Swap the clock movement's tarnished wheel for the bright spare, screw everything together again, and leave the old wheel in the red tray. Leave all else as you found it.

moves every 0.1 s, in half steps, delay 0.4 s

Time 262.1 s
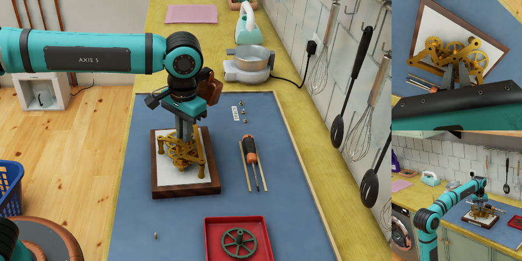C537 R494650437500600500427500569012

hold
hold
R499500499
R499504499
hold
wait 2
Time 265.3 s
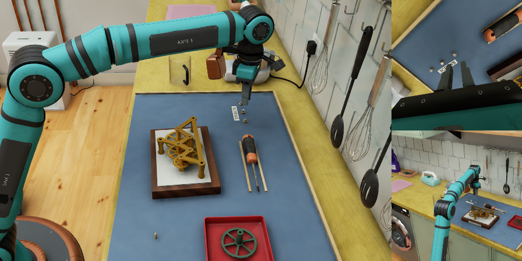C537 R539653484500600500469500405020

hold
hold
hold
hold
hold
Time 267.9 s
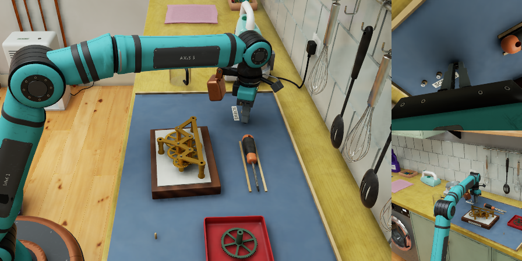C537 R539668484500600500472500404010

R499432496
R496404495502500499500
R492384486
R483382470
R468406439
R452436408500498500500
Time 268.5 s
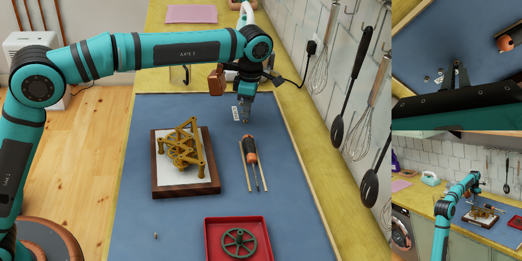C537 R540663484500600500472500404010

R441466382
R434484371
R431494368
R432498368
R432498368
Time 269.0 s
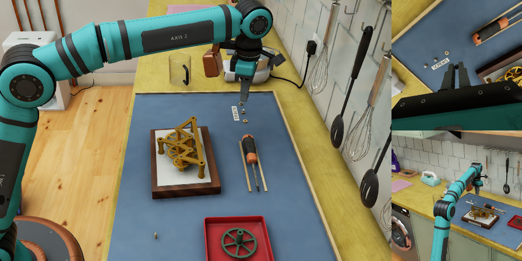C537 R533643472500600500473500404010

R432498367498498501500
R432498367
R433498369
R433500373
R437506380
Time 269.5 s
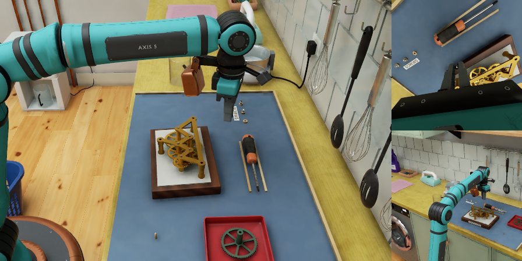C537 R521643447500600501473501404010

R450514408
R466524437
R483520469500498500500
R492512488
hold
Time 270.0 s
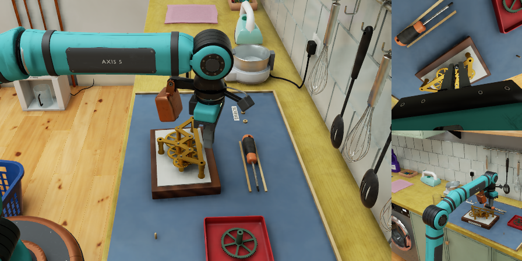C537 R507644419500600500474501403010

hold
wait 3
R497498503
hold
hold
hold
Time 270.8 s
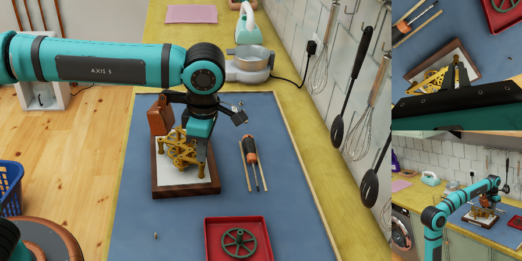C537 R505647415500600500475501403010

hold
R499506502
R501512502
R501514502
hold
R498504501
hold
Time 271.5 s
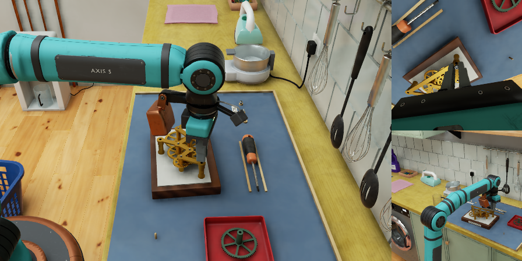C537 R505648416500600500475500403010

R498504501
R498504501
hold
hold
hold
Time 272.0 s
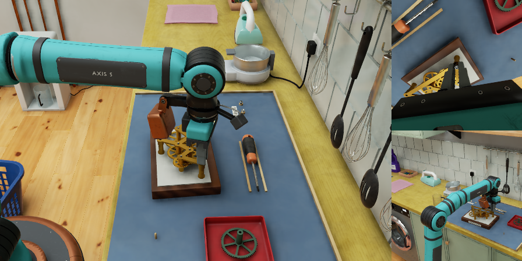C537 R505649416500600500475500403010

R498498501500548500500
R498498501500594500500
R498498501500632500500
R497498499500644500500
R497498500500646500500
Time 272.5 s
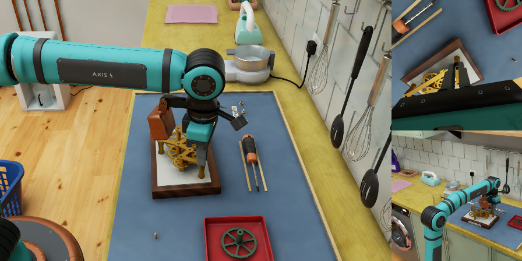C537 R505650416500600500471500404010

R497498500500648500500
R499496502500646500500
R499498502500646500500
R500496502500646498500
R500496502500646498500
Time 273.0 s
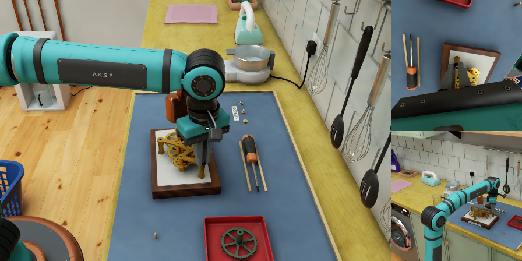C537 R505650415500600500404500471010

R501496502499648498500
R501496502501648497500
R501498501500648497500
R502498501500646497500
R502496501499646497500
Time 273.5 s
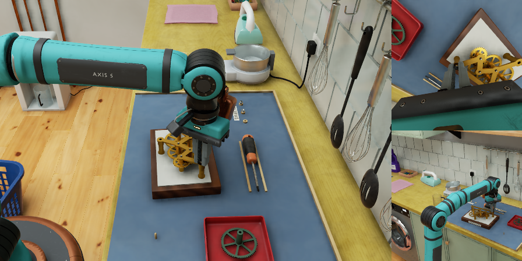C537 R504650416499600500427500568010

R502496500498646498500
R502496500498646498500
R502498500500646498500
R502498499499646498500
R502498499499648498500
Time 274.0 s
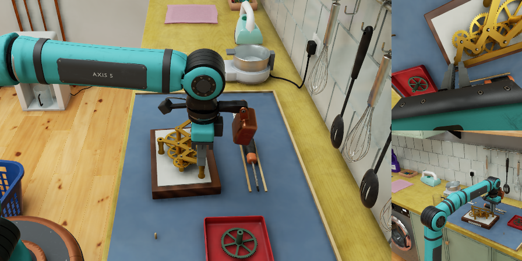C537 R504650416499600500522500598010

R503498497499648499500
R502496497498648499500
R501496496498646499500
R500498496498646500500
R500498496498646500500
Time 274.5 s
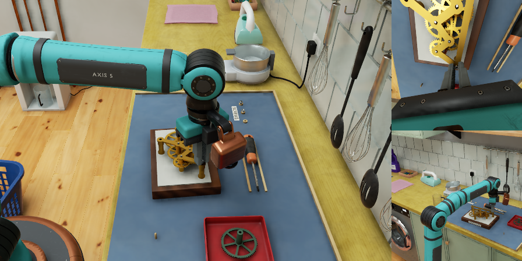C537 R505650416500600501595500530010

R499498496498646501500
R498496497498646501500
R497496497500640500508
R497496498500600500500
R496498498500556500500
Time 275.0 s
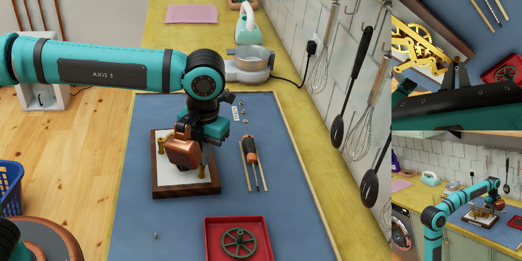C537 R505650416500600500574500433010

R498498499
R498498500500496500500
R498498500500454500500
R498498500500408500500
R498498501500372500500
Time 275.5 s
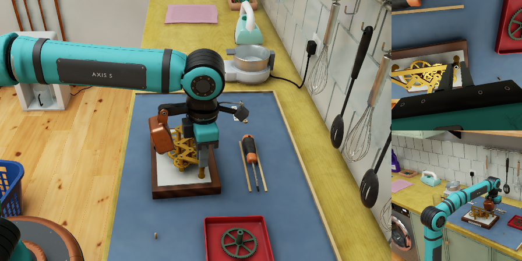C537 R505650416500600500517500402018

R499498502500356500500
R499496502500354500500
R499498501499352499500
R497498499499354498500
R497498499499354498500
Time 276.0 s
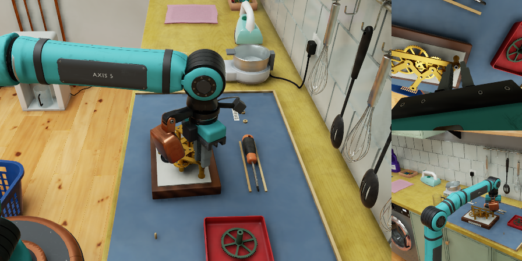C537 R505650416500600500570501429018

R498496500500354500500
R498496500500354500500
R498498501500352500500
R497498501500352500500
R497498500501352498500
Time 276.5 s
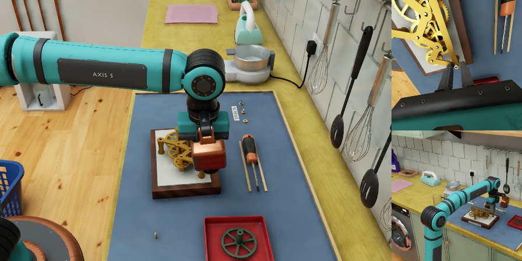C537 R505650416500600500597500524018

R497498500502354499500
R497498499502354499500
R498496501500354500500
R498496500500354500500
R498496500500354500500
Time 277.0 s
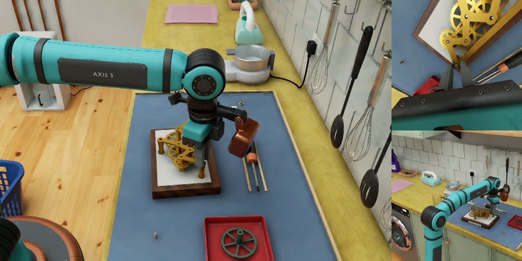C537 R505650416500600500537500593018

R498498499500354500500
R497498501500354500500
R499498501500354500500
R498498501500352500500
R498498501500352500500
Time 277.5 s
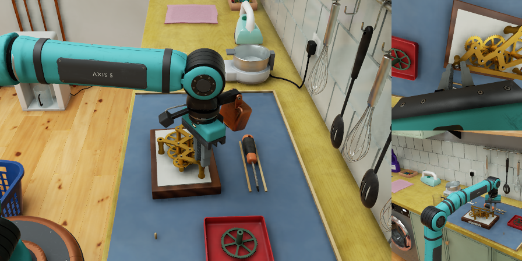C537 R505650416500600500431500572018

R498498500500352500500
R498496500500354500500
R498496500500354502500
R498498499499354502500
R497498500500362500500
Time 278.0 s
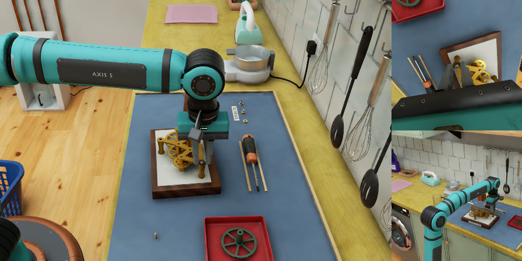C537 R505650416501600500403500476018

R497498500500400500500
hold
hold
R498498501500496500500
hold
